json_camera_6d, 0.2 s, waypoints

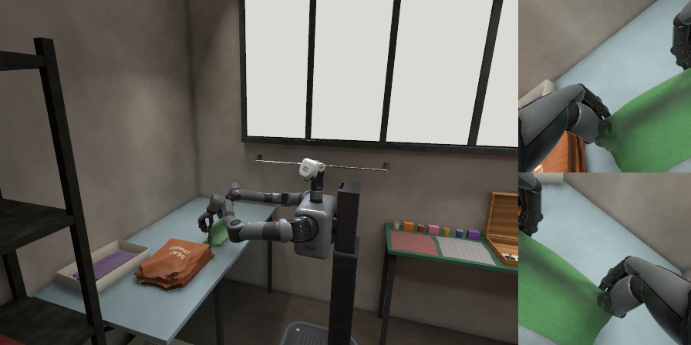R -242 307 1943, 9 98 15, -93 3 36, 4, tips 18 40 121, 25 60 124, 6 61 124, -13 56 121. L -314 348 1770, 12 96 27, 93 -2 -36, 2, tips 18 -41 122, 25 -59 125, 6 -59 124, -13 -54 121. Base. Camera 1680, -1 -97 -26
{"right": {"position": [-0.242, 0.307, 1.943], "rotation": [-0.351, 0.177, -0.919, -0.932, 0.033, 0.362], "gripper": 0.004, "thumb": [0.018, 0.040, 0.121], "index": [0.025, 0.060, 0.124], "middle": [0.006, 0.061, 0.124], "ring": [-0.013, 0.056, 0.121]}, "left": {"position": [-0.314, 0.348, 1.770], "rotation": [0.335, -0.292, 0.896, 0.934, -0.020, -0.356], "gripper": 0.002, "thumb": [0.018, -0.041, 0.122], "index": [0.025, -0.059, 0.125], "middle": [0.006, -0.059, 0.124], "ring": [-0.013, -0.054, 0.121]}, "base": [0.000, 0.000, 0.000]}

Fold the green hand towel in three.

{"right": {"position": [-0.234, 0.303, 1.939], "rotation": [-0.350, 0.177, -0.920, -0.932, 0.036, 0.362], "gripper": 0.000, "thumb": [0.019, 0.049, 0.118], "index": [0.024, 0.052, 0.121], "middle": [0.006, 0.057, 0.122], "ring": [-0.014, 0.056, 0.121]}, "left": {"position": [-0.304, 0.343, 1.765], "rotation": [0.335, -0.291, 0.896, 0.934, -0.023, -0.357], "gripper": 0.000, "thumb": [0.019, -0.052, 0.117], "index": [0.024, -0.049, 0.121], "middle": [0.006, -0.055, 0.122], "ring": [-0.013, -0.054, 0.121]}, "base": [0.000, 0.000, 0.000]}
